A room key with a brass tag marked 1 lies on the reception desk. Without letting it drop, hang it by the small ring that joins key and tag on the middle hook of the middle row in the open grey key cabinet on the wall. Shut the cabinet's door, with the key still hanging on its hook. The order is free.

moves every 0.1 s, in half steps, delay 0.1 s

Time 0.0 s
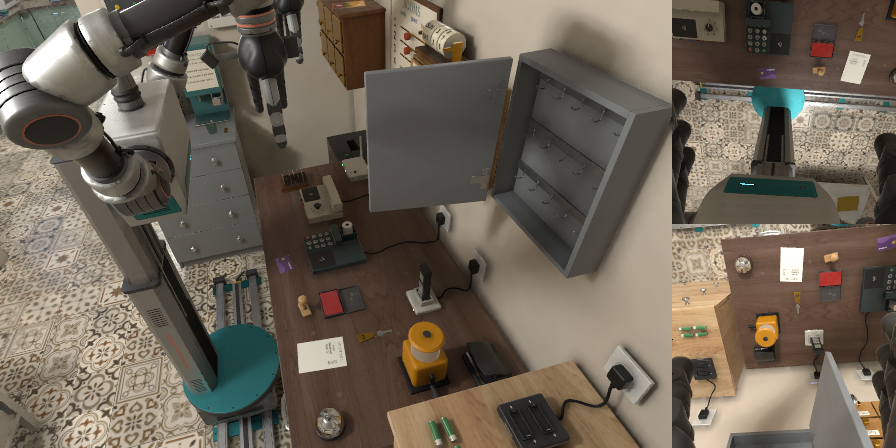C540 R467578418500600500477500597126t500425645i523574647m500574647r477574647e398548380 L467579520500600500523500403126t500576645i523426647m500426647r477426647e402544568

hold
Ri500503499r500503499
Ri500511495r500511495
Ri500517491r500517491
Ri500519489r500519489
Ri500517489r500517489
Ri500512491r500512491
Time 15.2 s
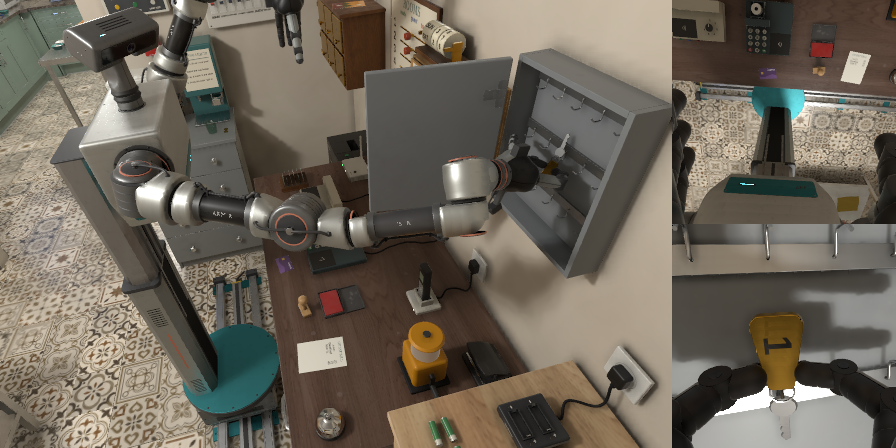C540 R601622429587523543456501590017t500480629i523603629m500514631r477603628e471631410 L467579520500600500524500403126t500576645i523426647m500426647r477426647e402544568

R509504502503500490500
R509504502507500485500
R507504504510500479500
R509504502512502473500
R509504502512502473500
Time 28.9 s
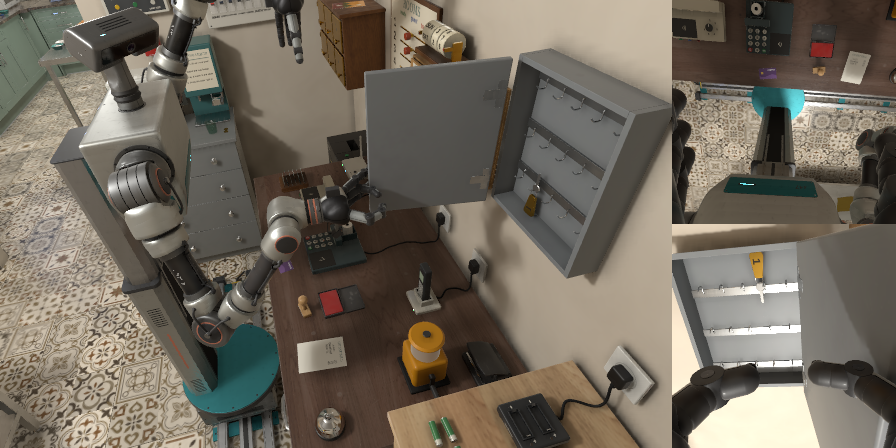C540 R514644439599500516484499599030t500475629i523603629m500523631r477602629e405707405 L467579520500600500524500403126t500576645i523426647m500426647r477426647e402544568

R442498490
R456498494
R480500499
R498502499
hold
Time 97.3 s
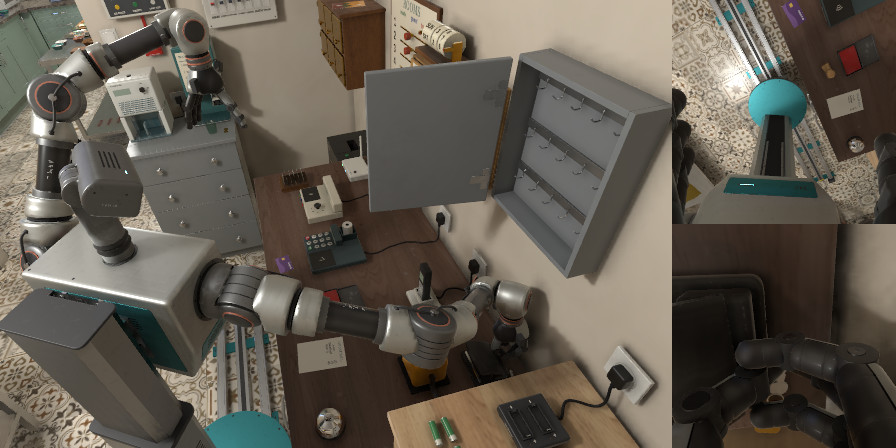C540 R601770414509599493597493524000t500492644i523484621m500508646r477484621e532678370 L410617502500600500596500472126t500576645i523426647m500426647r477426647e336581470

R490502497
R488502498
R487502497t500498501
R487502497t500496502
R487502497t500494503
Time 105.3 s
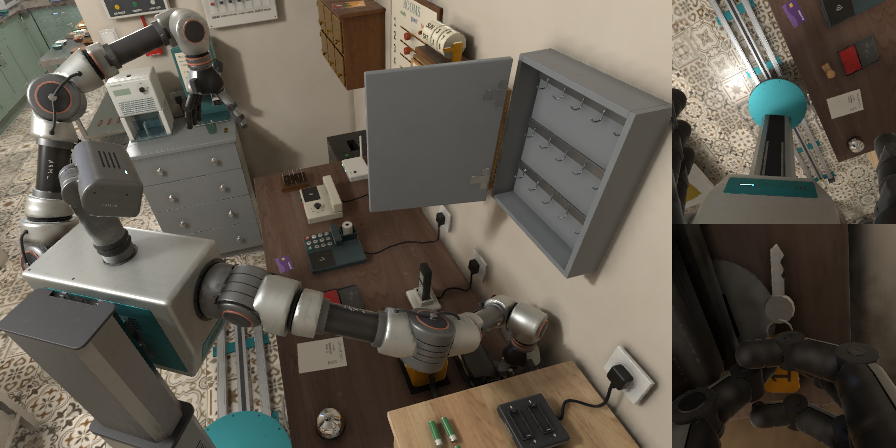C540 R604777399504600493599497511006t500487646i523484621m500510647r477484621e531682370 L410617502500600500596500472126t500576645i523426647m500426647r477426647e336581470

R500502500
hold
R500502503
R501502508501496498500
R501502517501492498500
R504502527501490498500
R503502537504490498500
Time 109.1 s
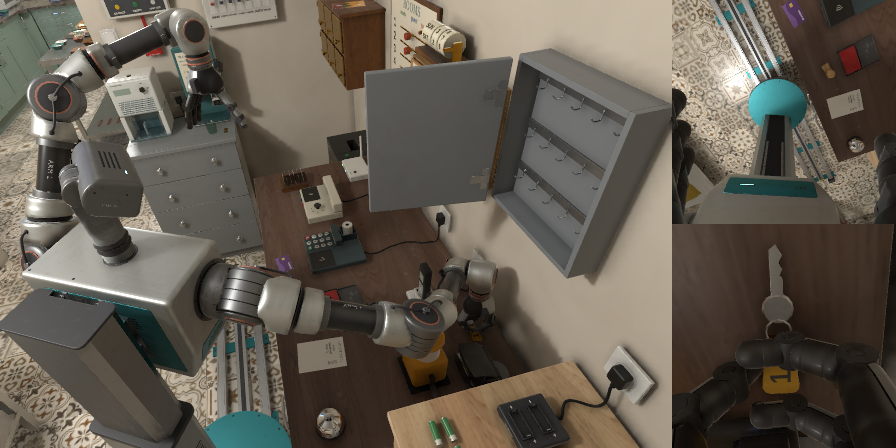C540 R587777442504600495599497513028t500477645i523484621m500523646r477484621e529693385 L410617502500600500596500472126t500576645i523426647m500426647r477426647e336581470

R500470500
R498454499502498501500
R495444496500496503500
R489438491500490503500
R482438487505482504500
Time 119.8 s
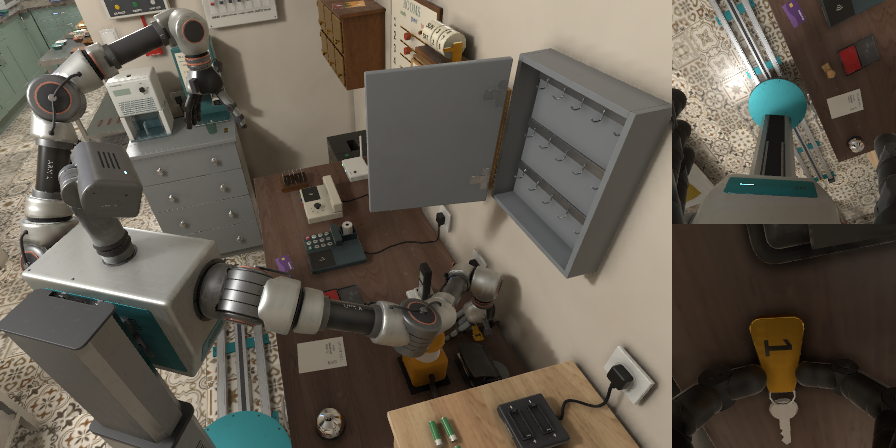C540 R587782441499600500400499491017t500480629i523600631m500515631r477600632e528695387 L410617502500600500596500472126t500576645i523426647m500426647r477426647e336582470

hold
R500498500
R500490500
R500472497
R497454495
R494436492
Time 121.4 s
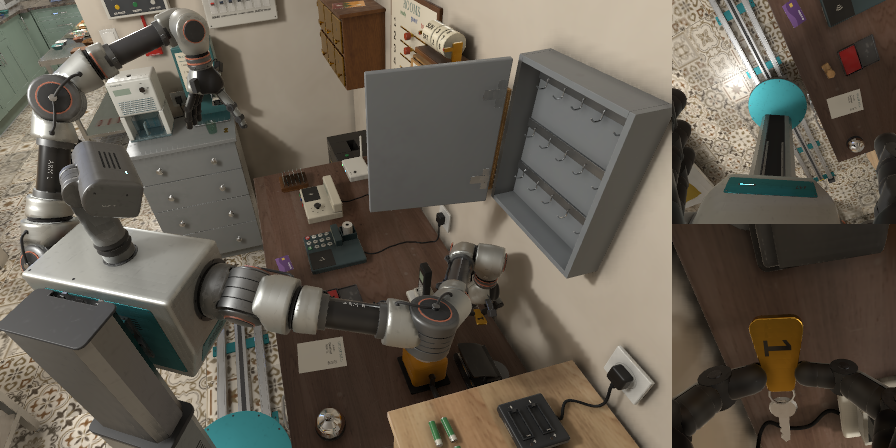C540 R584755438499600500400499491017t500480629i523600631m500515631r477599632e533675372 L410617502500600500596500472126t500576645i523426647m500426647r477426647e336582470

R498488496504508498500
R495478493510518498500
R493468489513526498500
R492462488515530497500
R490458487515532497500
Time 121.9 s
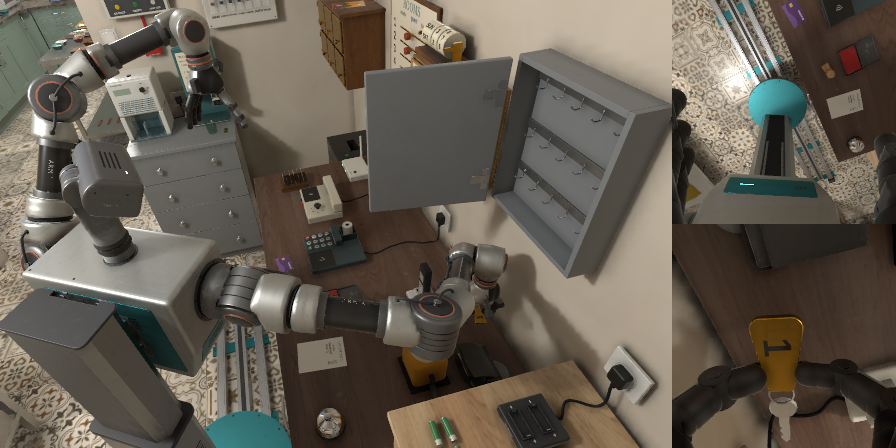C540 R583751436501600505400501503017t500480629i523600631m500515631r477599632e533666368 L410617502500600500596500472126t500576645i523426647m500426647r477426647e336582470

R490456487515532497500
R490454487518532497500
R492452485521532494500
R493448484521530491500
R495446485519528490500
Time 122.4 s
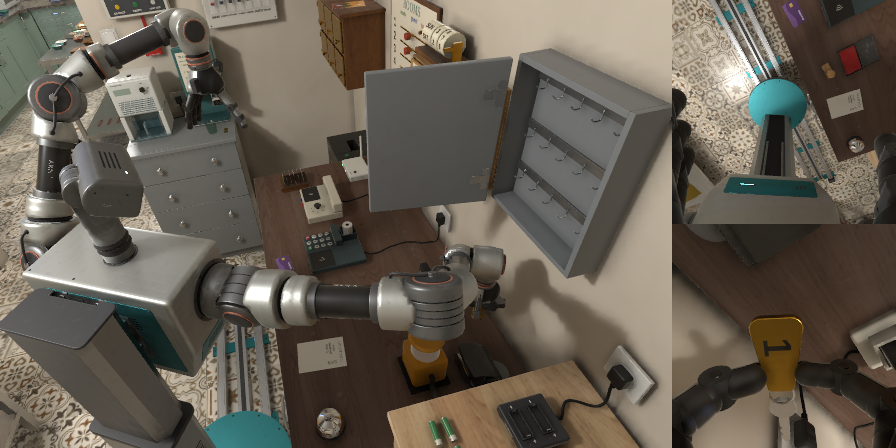C540 R581738433511597522407502536017t500480629i523600631m500515631r477599632e529636360 L410617502500600500596500472126t500576645i523426647m500426647r477426647e336582470

R495446485520526488500
R495444485523526485500e466428479
R496442483521524484500e462436473
R495440485523522485500e462460455
R495438485524522484500
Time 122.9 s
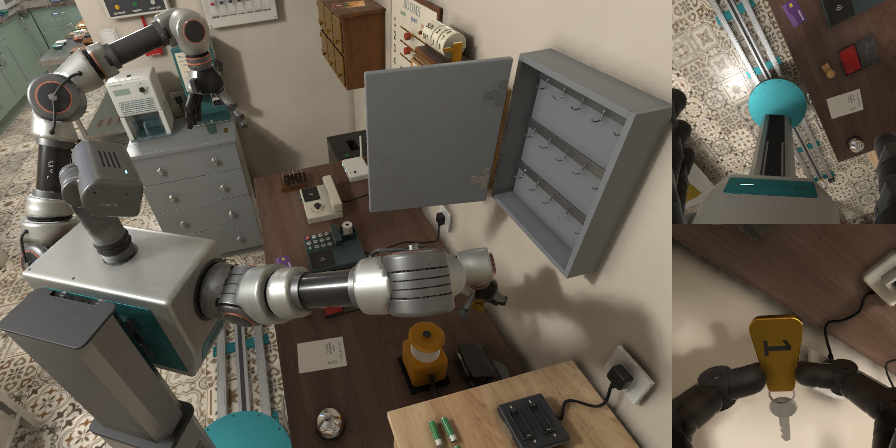C540 R580722429530589535419504558017t500480629i523600631m500515631r477599632e519618352 L410617502500600500596500472126t500576645i523426647m500426647r477426647e336581470

R495436485524522481500
R497430485524522481500
R499422486525520479500
R500410487524518478500
R499402489522516477500
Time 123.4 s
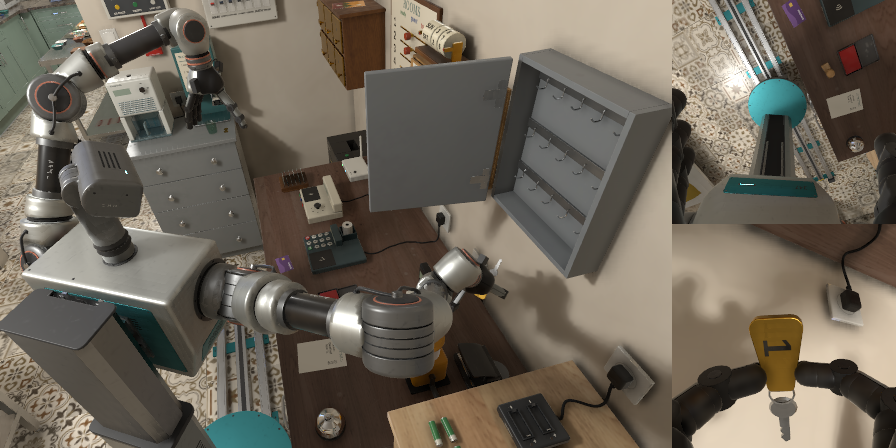C540 R580704425550574545432502573017t500480629i523600631m500515631r477599632e511624333 L410617502500600500596500472126t500576645i523426647m500426647r477426647e336581470

R502398488520512480500
R503396490517508480500
R505394491515506479500e468506467
R505394494514504480500e471506473
R504396495513502482500
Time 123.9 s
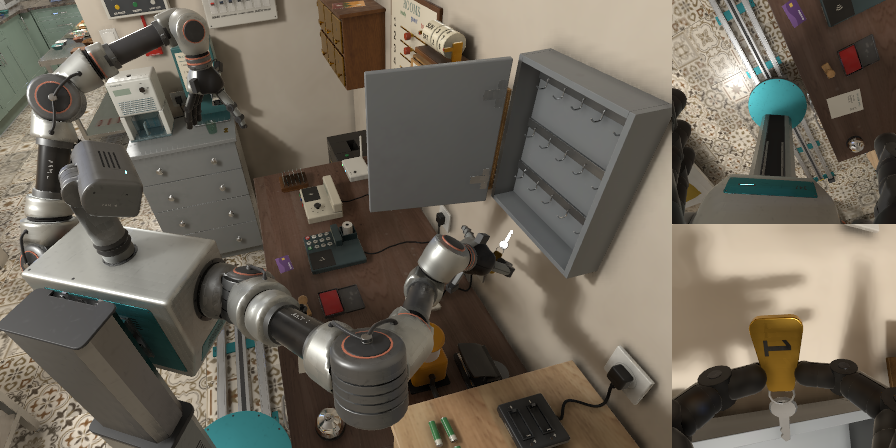C540 R581673422569551551441500580017t500480629i523601631m500515631r477599632e499627319 L410617502500600500596500472126t500576645i523426647m500426647r477426647e336581470

R505396494511504483500
R505394497510504485500
R507394498509502487500
R507394501508500488500
R509396502506500487500e489480504
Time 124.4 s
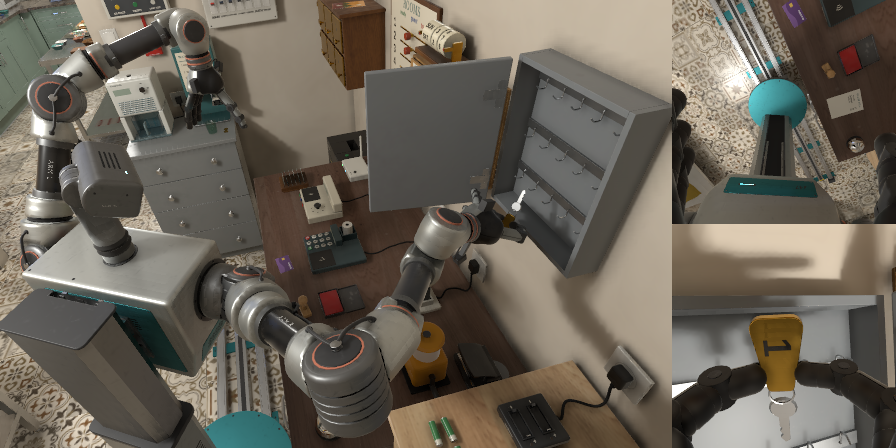C540 R583644421576537553443500582017t500480629i523601631m500515631r477599632e492619318 L410617502500600500596500472126t500576645i523426647m500426647r477426647e336582470

R512398505506500487500e507508501
R518406507506500490500e526526504
R528432513e540526515
R537460521501500496500
R533478523
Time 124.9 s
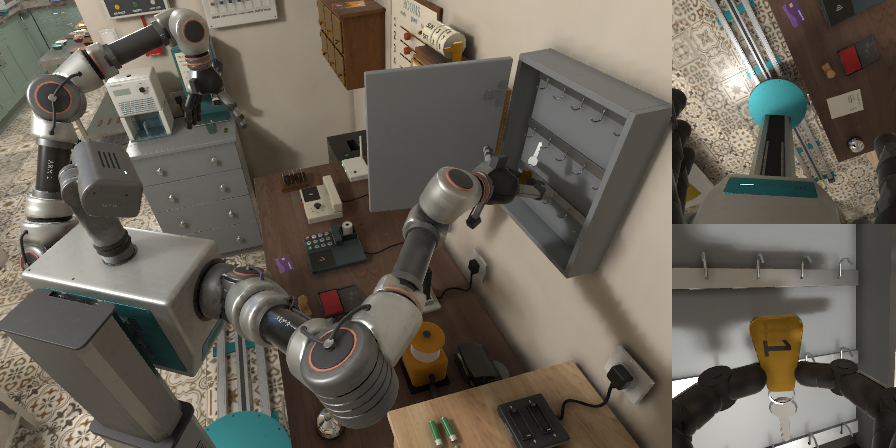C540 R588620424579528555443501582017t500480629i523601631m500515631r477599632e499621321 L410617502500600500596500472126t500576645i523426647m500426647r477426647e336581470

R524488518
R512496508
R502498501
hold
R500500500
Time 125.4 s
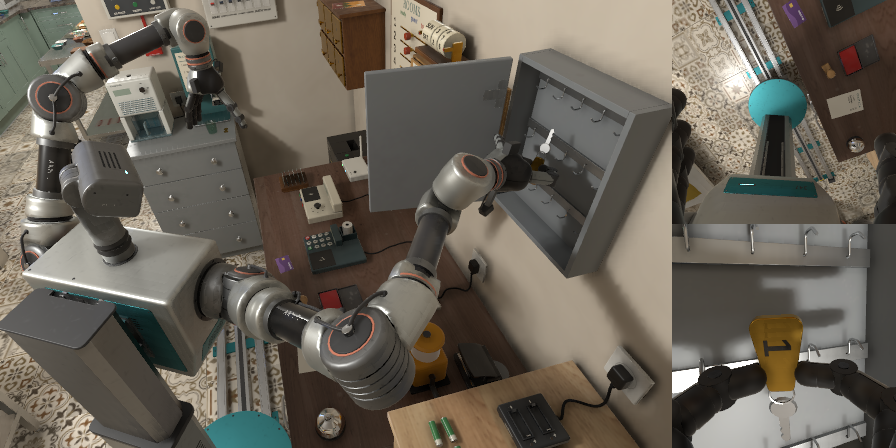C540 R592618427579527555443502582017t500480629i523601631m500515631r477599632e501621324 L410617502500600500596500472126t500576645i523426647m500426647r477426647e336581470

hold
R509502502
R516502503501500498500
R523504504
R529506503501498498500
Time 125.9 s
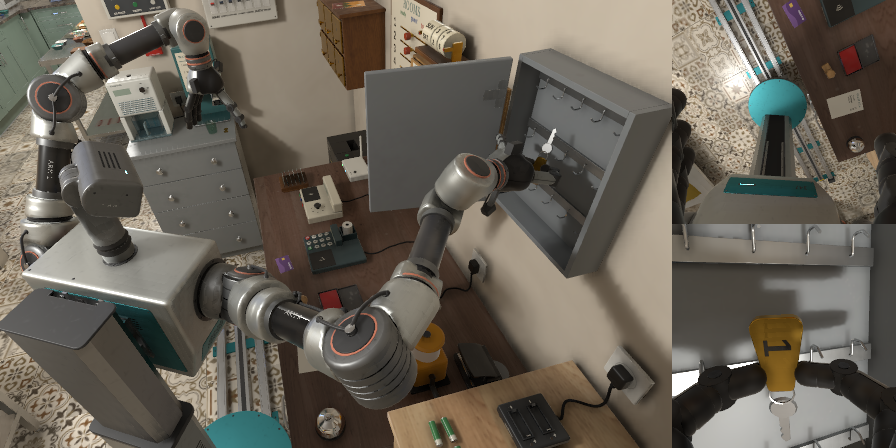C540 R594619427579526555443502582017t500480629i523601631m500515631r477599632e503622325 L410617502500600500596500472126t500576645i523426647m500426647r477426647e336582470

R523508504
R513508503
R509508502
R509508502
R509508502
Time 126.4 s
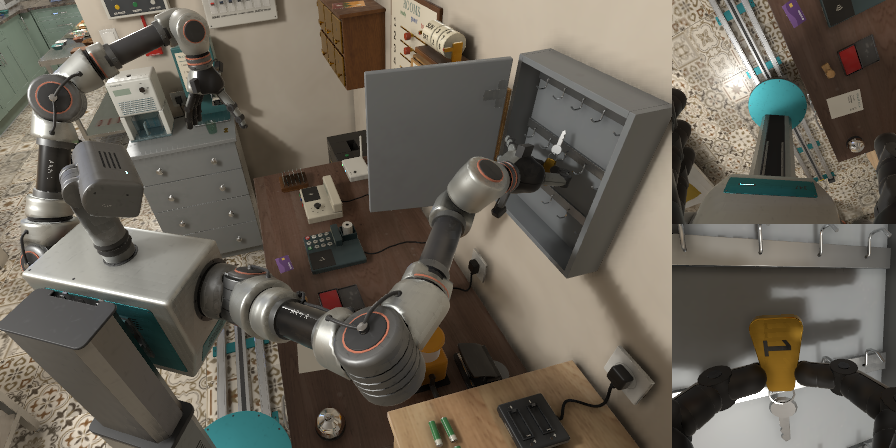C540 R599621428579526556442502581017t500480629i523601631m500515631r477599632e506624327 L410617502500600500596500472126t500576645i523426647m500426647r477426647e336581470

R509506502501500498500
R509506502503500497500
R507506501504500495500
R507506501504500493500
R509506502505500491500
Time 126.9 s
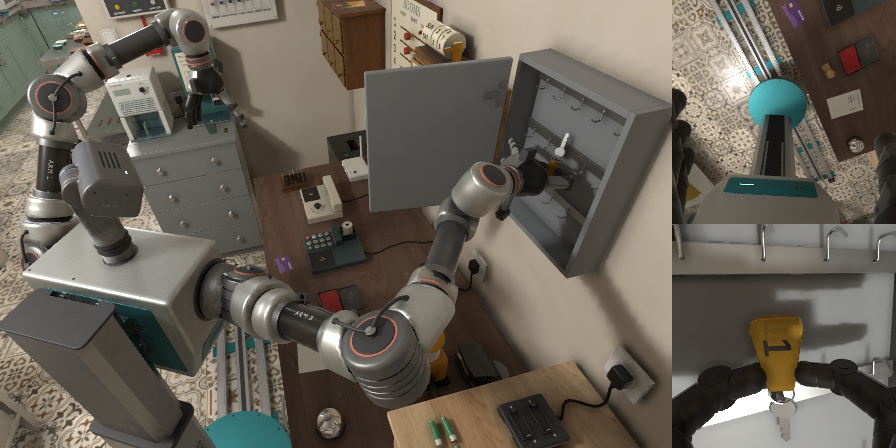C540 R601622429579523556442502581017t500480629i523601631m500515631r477599632e508627327 L410617502500600500596500472126t500576645i523426647m500426647r477426647e336582470

R509506502509500487500
R510506503514500480500
R510502503517500477500
R509502505515500479500
R505502504509500487500
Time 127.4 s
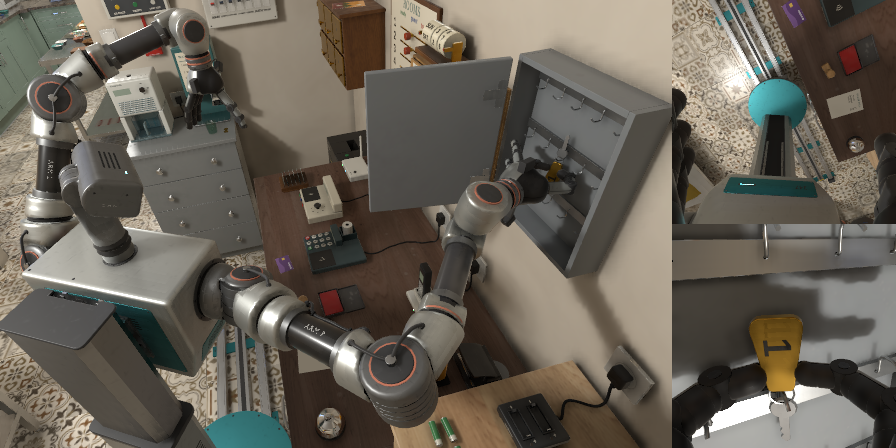C540 R604623430582503558442502582017t500480629i523601631m500515631r477599632e514647327 L410617502500600500596500472126t500576645i523426647m500426647r477426647e336582470

hold
R497498500501500498500
hold
hold
R503502500500500497500r500502498
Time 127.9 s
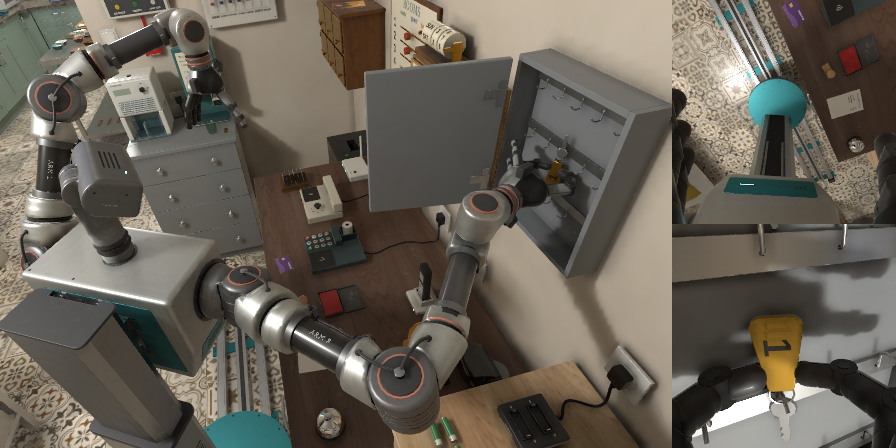C540 R604623430582498558442502582017t500480629i523601631m500515631r477599632e515650327 L410617502500600500596500472126t500576645i523426647m500426647r477426647e336581470

Rt500513493m500480488
R500502500
Rr500502498
Rr500502498
Rr500502498
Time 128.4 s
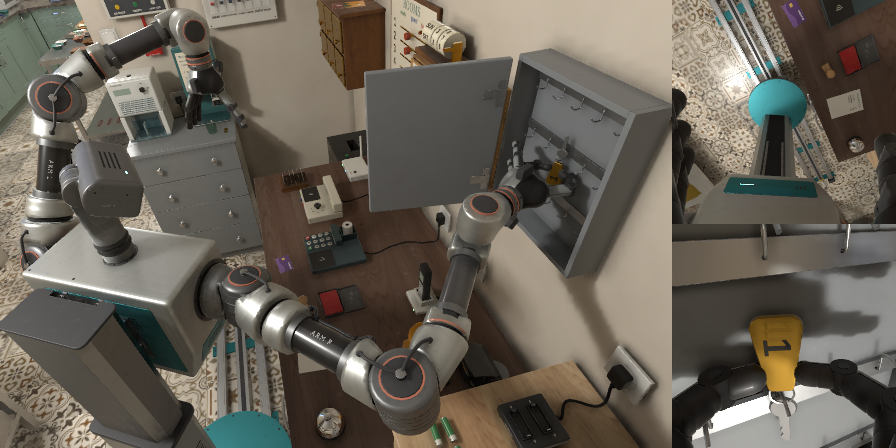C540 R605624430582497558442502582017t500479629i523601631m500514631r477598634e515651327 L410617502500600500596500472126t500576645i523426647m500426647r477426647e336582470

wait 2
Ri500501499r500501499
hold
Rr500501499
Rt500508496i500501499m500487493r500501499
Rr500501499
Ri500501499r500501499
hold
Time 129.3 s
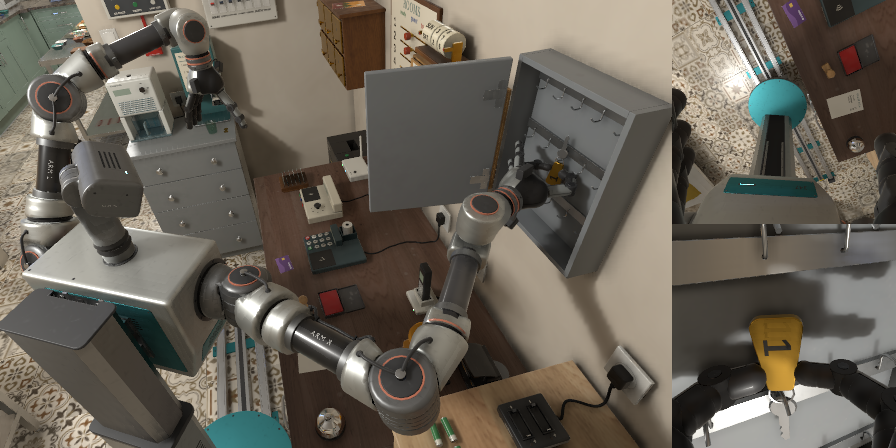C540 R605624430582497558442502582017t500479630i523599632m500514631r477591638e515650327 L410617502500600500596500472126t500576645i523426647m500426647r477426647e336582470

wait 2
Ri500501499r500501499
hold
Ri500501499r500501499
Ri500501499r500501499
Rt500505498i500501499m500492496r500501499
Ri500501499r500501499
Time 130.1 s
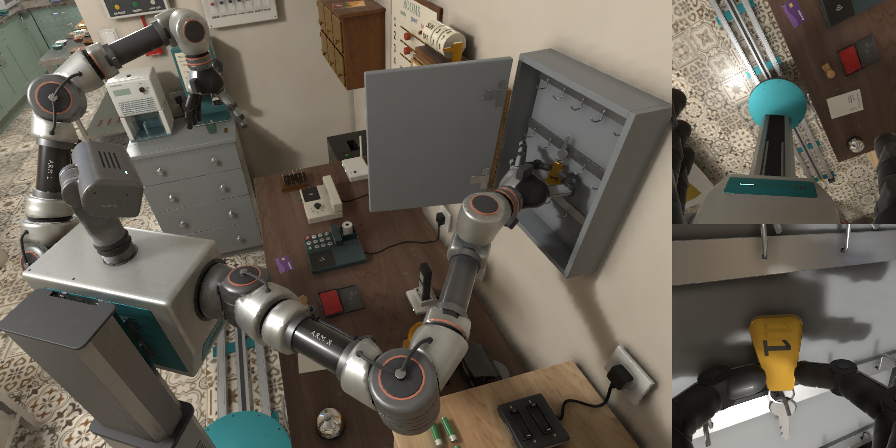C540 R605624430582497558442502582017t500479630i523596635m500514631r477586642e515650327 L410617502500600500596500472126t500576645i523426647m500426647r477426647e336582470

hold
Ri500501499r500501499
Ri500501499r500501499
Rt500503499i500501499m500495498r500501499
R500500500501500498500i500501499r500501500
R501500498504500493500i500501499r500501500
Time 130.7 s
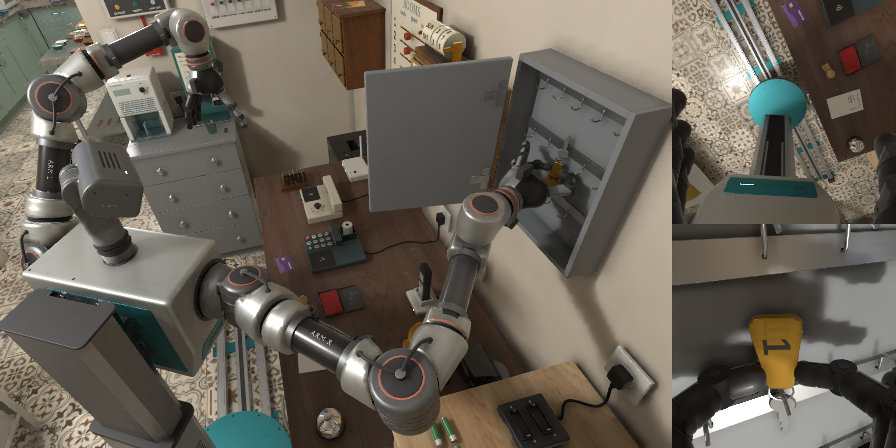C540 R605624430582497558442502582017t500479630i523593637m500514631r477580646e515651327 L410617502500600500596500472126t500576645i523426647m500426647r477426647e336582470

R503500500508500488500i500501499
R502502501508500491500
R502502501503500497500
hold
hold
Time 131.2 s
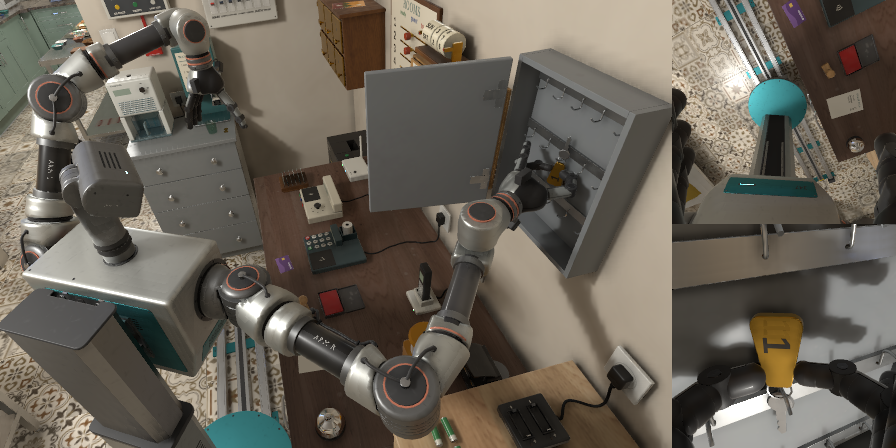C540 R605624430581490557443502582017t500479630i523590639m500514631r477579646e516656328 L410617502500600500596500472126t500576645i523426647m500426647r477426647e336581470

hold
R500500500
Ri500501499
R500500500498500499500
R500500500496500499500
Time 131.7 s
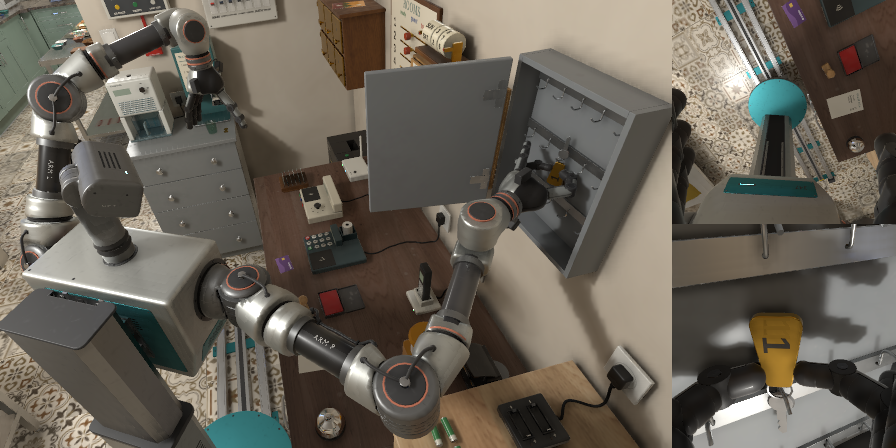C540 R605623430581490557443503582017t500479630i523589640m500514631r477579646e516656328 L410617502500600500596500472126t500576645i523426647m500426647r477426647e336582470

Ri500501499
hold
R499500502i500502499
hold
hold
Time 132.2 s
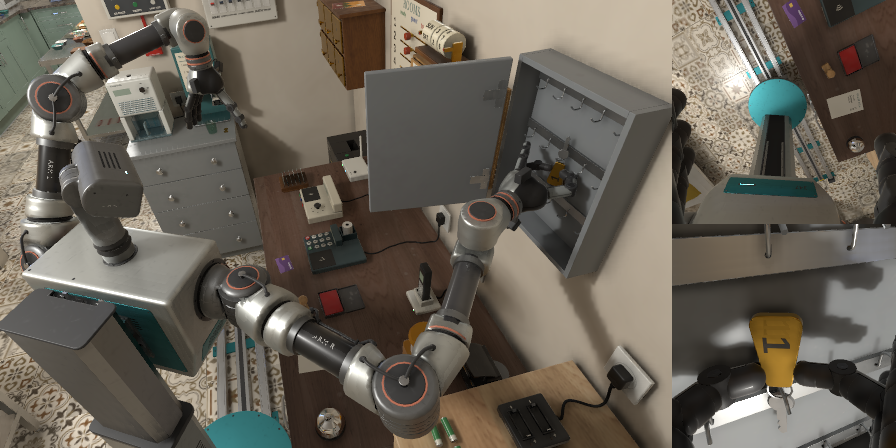C540 R605623430581490557443504582017t500479630i523585643m500514631r477579646e515655328 L410617502500600500596500472126t500576645i523426647m500426647r477426647e336582470

R500500500
Rt500502499m500497499r500501499
Rt500501500i500499500m500499500
Rt500499500i500499501m500501500r500501500
Rt500498500
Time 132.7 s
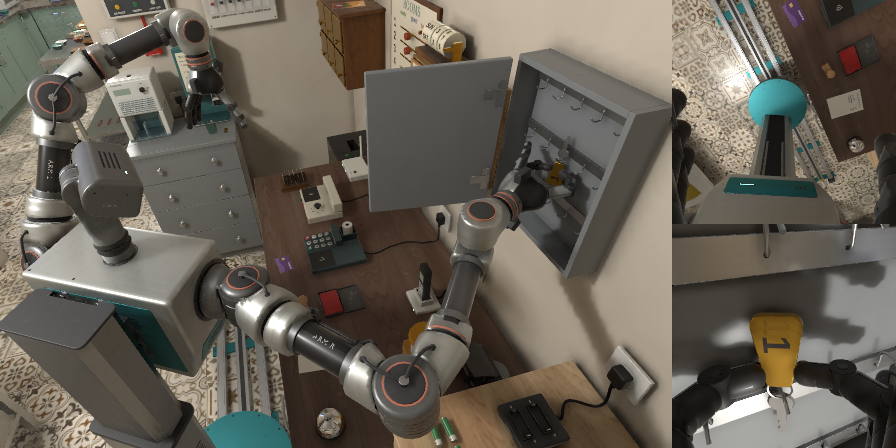C540 R605623430581490557443504582017t500479630i523587641m500514631r477576648e515655328 L410617502500600500596500472126t500576645i523426647m500426647r477426647e336582470

Rt500497500m500503500
Rt500496500i500503498m500506500r500506497
Rt500495499i500509494m500509499r500511494
Rt500498499i500512491r500514491
Ri500511491r500516488
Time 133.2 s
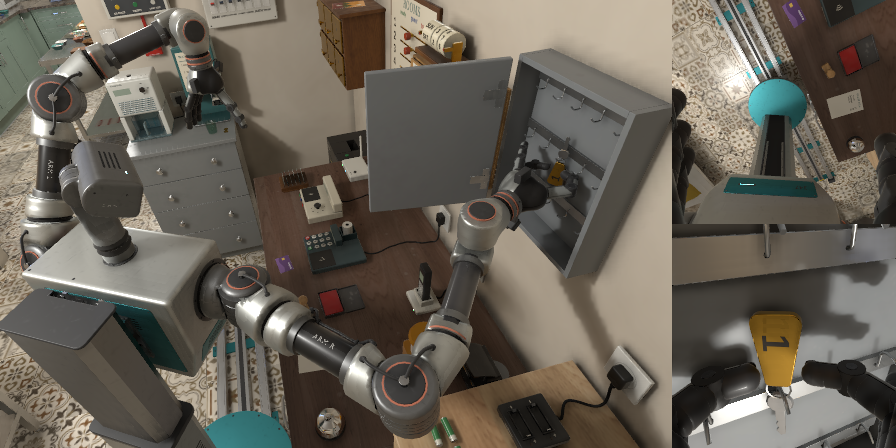C540 R605623430581490557443504582030t500474630i523594637m500522631r477586642e515655328 L410617502500600500596500472126t500576645i523426647m500426647r477426647e336582470

Rr500512492
R498500499t500501500i500505496r500510493
R488500492r500505496
R477500483i500502498r500506495
R464500475m500499500
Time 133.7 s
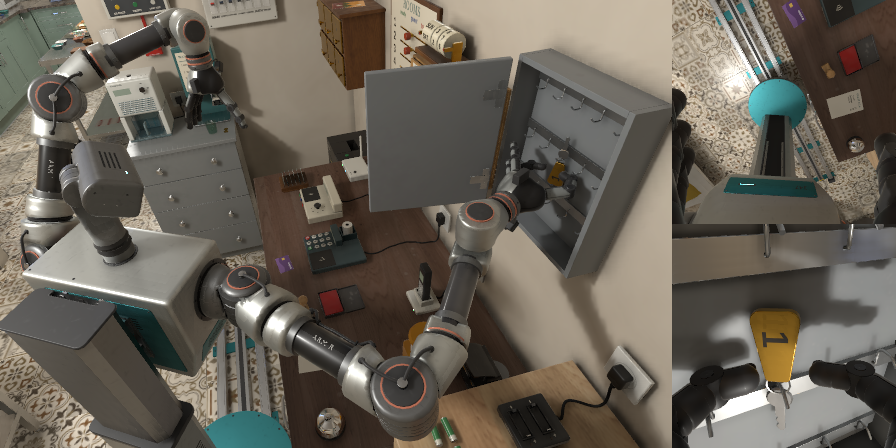C540 R602624428581490557443504582031t500475629i523602630m500524630r477597634e514655326 L410617502500600500596500472126t500576645i523426647m500426647r477426647e336582470

R453498468r500504497
R446498462r500503497
R441500458i500502498
R435500456
R430500453i500502498
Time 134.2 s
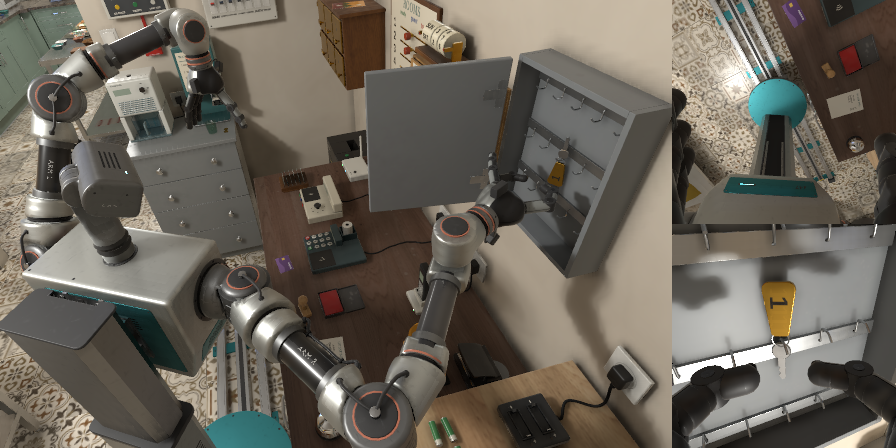C540 R587623417581490557443504582030t500475629i523598633m500523630r477602630e501654313 L410617502500600500596500472126t500576645i523426647m500426647r477426647e336582470

R426500451
R431500452
R444500461i500503498e439506464
R460500473
R479500488i500504497
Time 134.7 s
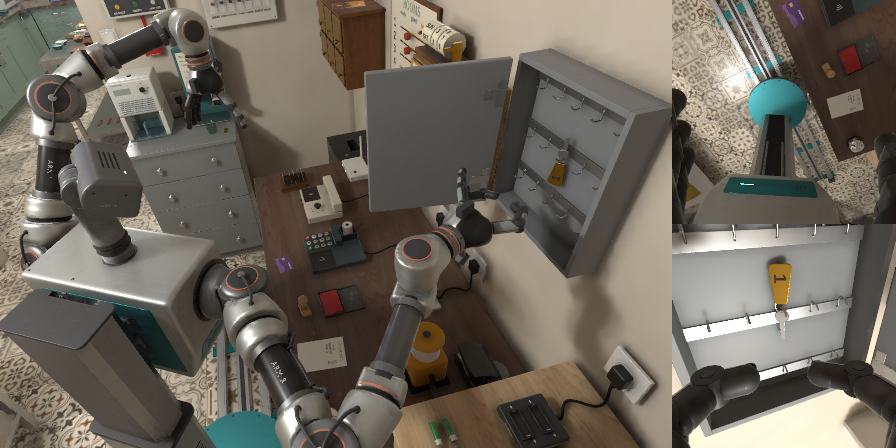C540 R571623406581490557443504582030t500475629i523598633m500523630r477602629e484655302 L410617502500600500596500472126t500576645i523426647m500426647r477426647e336581470

Ri500505496
hold
hold
hold
B504502495
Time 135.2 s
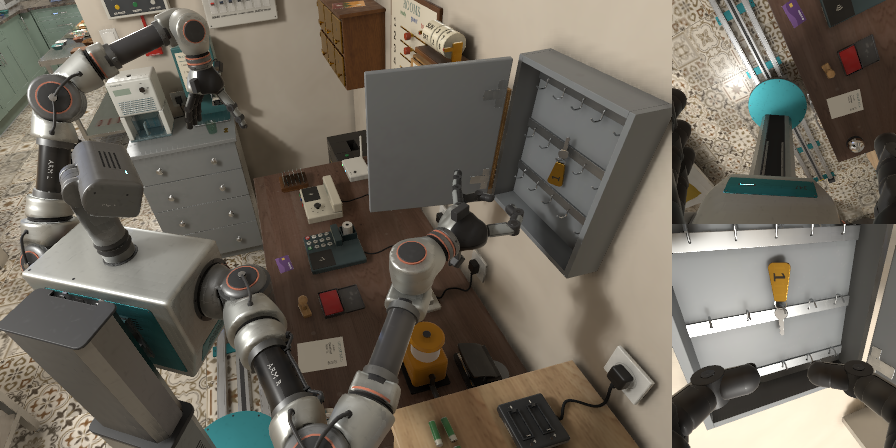C540 R570623406581490557443504582030t500475629i523602629m500523630r477602629e483655302 L410617502500600500596500472126t500576645i523426647m500426647r477426647e336581470

B510506487
B518510477
B525514467
B531520459
B537525451
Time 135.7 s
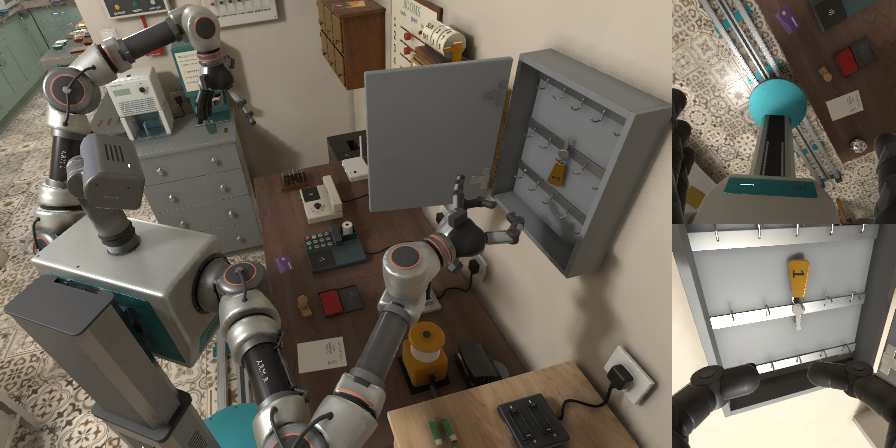C540 R568624398587490549451504587030t500475629i523603629m500523630r477602629e471655303 L419617510500600500593500463126t500576645i523426647m500426647r477426647e341581485

B542529444
B545535439
B547540434
B548544430
B547549428
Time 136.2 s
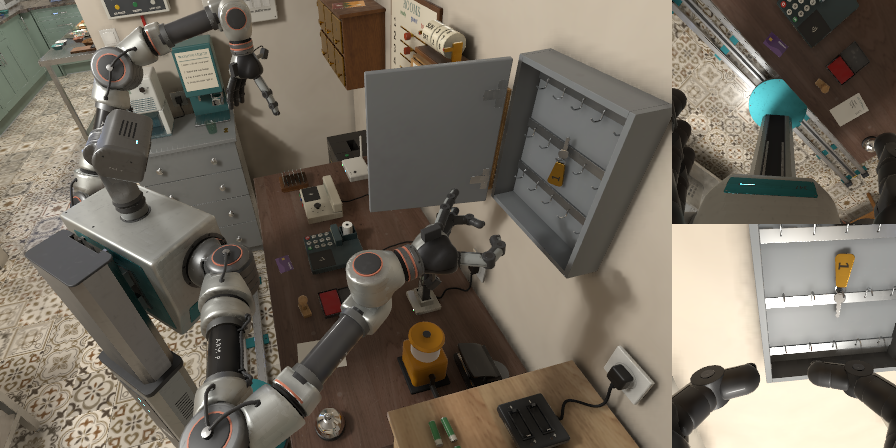C540 R555624383596490527473504596030t500475629i523603629m500523630r477602629e439655313 L436617527500600500581500442126t500576645i523426647m500426647r477426647e356581521

B545552427
B542554427
B537555429
B533554432
R500500497 B528552436
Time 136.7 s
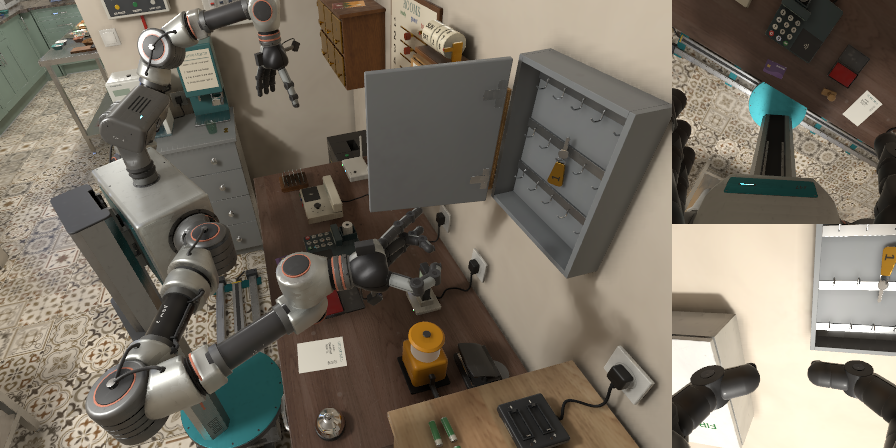C540 R529623370599490503497504600030t500475629i523603629m500523630r477602629e404655329 L450617539500600500565500424126t500576645i523426647m500426647r477426647e369582550

B522549441
B518543447
B514537455
B510531463
B507524472
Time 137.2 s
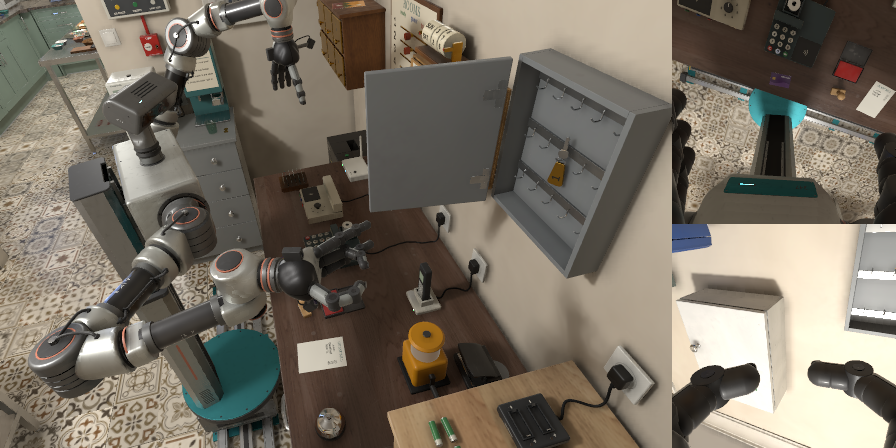C540 R499623362598490482519504598030t500475629i523603629m500523630r477602629e364655352 L457617544500600500547500412126t500576645i523426647m500426647r477426647e383581575

B504516481
B501508490
hold
hold
hold
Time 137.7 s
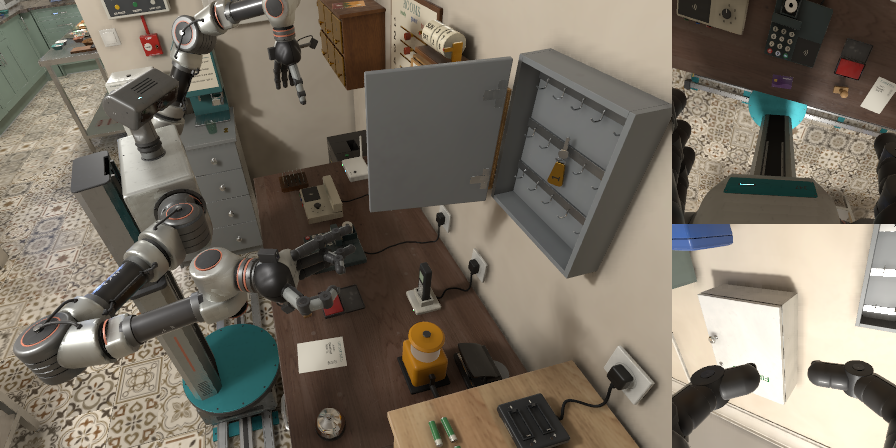C540 R493623360597490478523504597030t500475629i523603629m500523630r477602629e358655356 L458617544500600500543500410126t500576645i523426647m500426647r477426647e385581578

hold
hold
hold
hold
hold
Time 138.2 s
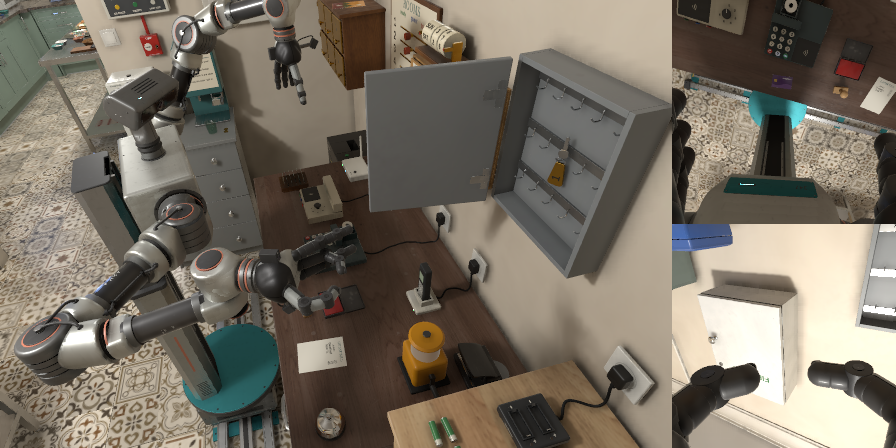C540 R493623361597490478523504597030t500475629i523603629m500523630r477602629e358655356 L458617544500600500543500410126t500576645i523426647m500426647r477426647e385581578

hold
R502498504
R506486524500494500500
R514474546500486503500
R521464565502480504500
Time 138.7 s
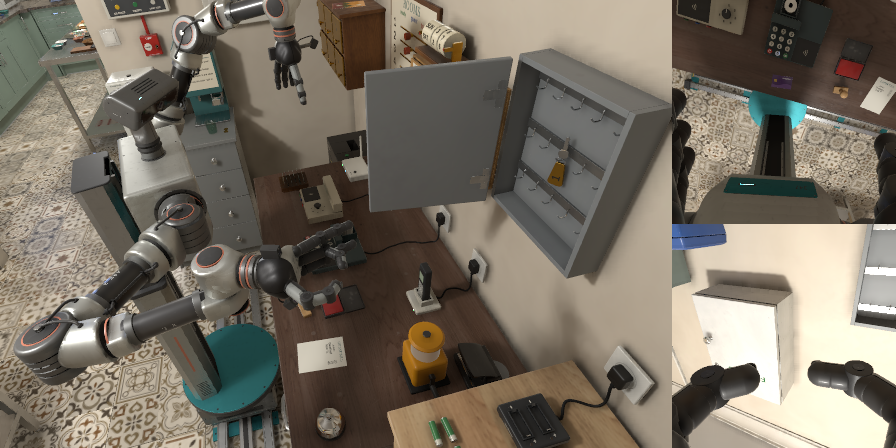C540 R495621366598491483518504598030t500475629i523603629m500523630r477602629e359651356 L458617544500600500543500410126t500576645i523426647m500426647r477426647e385581578

R525454579502478504500
R528450587502476504500
R527450589502474504500
R527450586500474503500
R527450586500474503500
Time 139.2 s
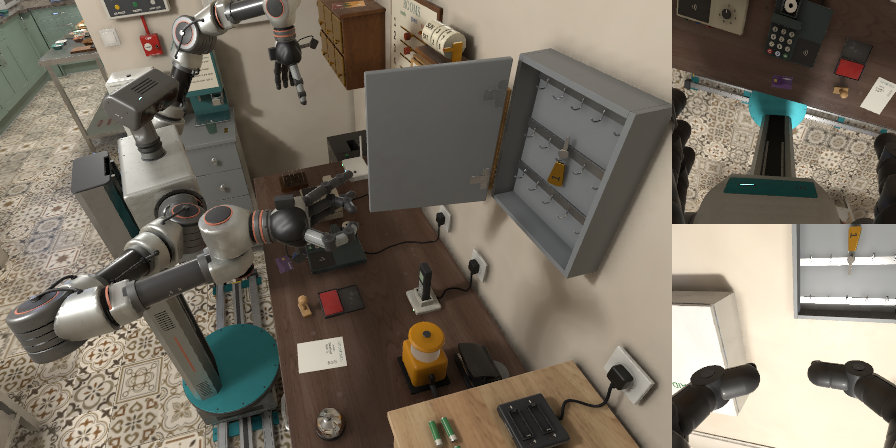C540 R502607389600496505495503600030t500475629i523603629m500523630r477602629e367633356 L458617544500600500543500410126t500576645i523426647m500426647r477426647e385581578

R528450587502474504500
R528450587502474504500
R527452586502474501500
R523456585502476501500
R518464584502484501500
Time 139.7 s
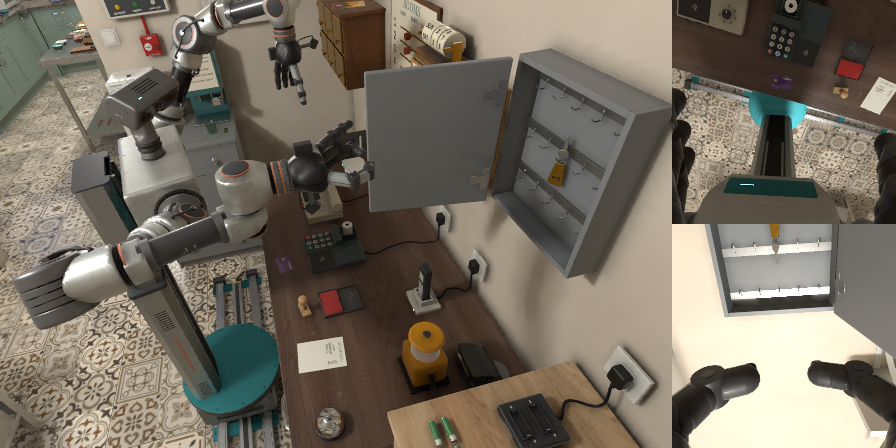C540 R509594414596499528472501596030t500475629i523603629m500523630r477602629e378616361 L458617544500600500543500410126t500576645i523426647m500426647r477426647e385581578

R511472583502490501500
R502484581502498501500
R495492577500504500500
R501496569498506499500
R515500557500506500500
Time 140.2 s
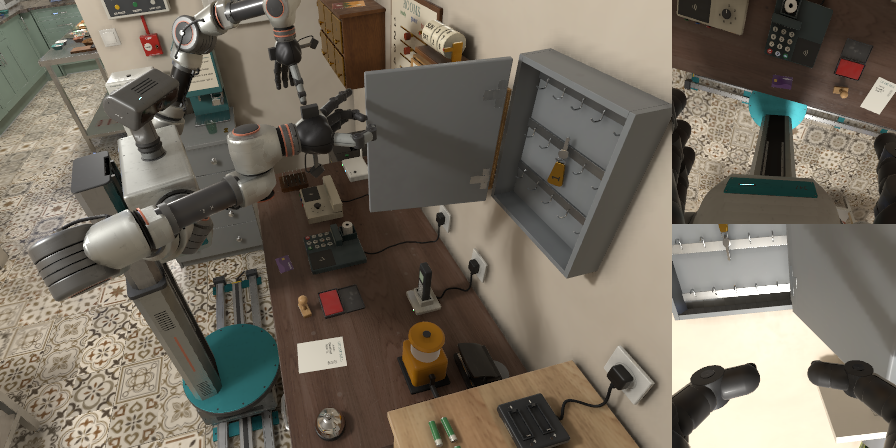C540 R510590435596500528472500596030t500475629i523603629m500523630r477602629e389606365 L458617544500600500543500410126t500576645i523426647m500426647r477426647e385581578

R531502534
R542502515
R538500501
R527500499
R511500499
